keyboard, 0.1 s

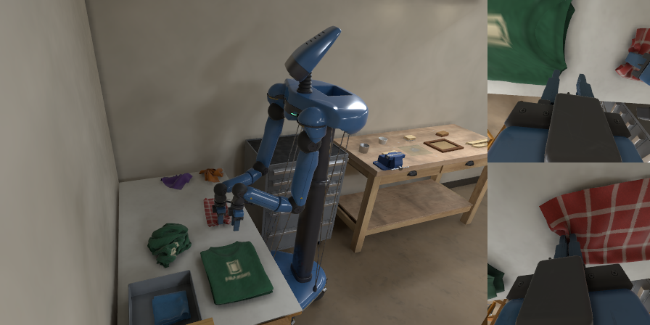R -102 1192 1461, -1 100 0, -24 0 97, 7. L -12 1079 1289, -8 100 -1, -24 -1 97, 35. Base. Camera 1206, 1 48 88, 100 -3 0

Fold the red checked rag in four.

R> a1 w2
